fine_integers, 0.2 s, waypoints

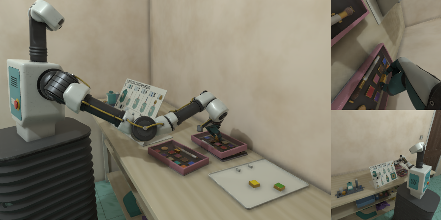R 628 -489 57, 49 -20 -85, 32 95 -3, 12, tips 15 28 124, 15 65 125, 7 44 63, -10 43 56, -22 42 51. Base. Camera -318 -1066 534, 68 67 -30, 70 -71 1
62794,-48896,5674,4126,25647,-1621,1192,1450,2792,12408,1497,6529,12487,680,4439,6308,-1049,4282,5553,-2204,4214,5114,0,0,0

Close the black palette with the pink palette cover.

62948,-49162,5552,4126,25644,-1620,0,1624,4493,11906,1743,4932,11992,680,4446,6307,-1071,4311,5518,-2161,4209,5114,0,0,-2
